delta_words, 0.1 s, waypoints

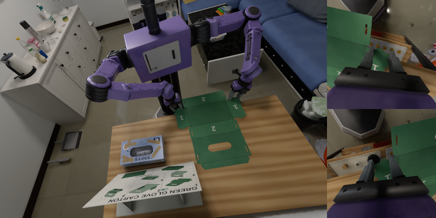R -67 797 523, 21 98 3, 97 -21 11, 43. L 291 797 561, -20 98 -2, 97 20 12, 43. Base. Camera 818, -16 82 54, 98 20 0

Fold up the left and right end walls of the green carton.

R right 17 up 25 near 59 tipleft 1 close 1 L left 3 up 25 near 63 cw 1 close 1 B500500500
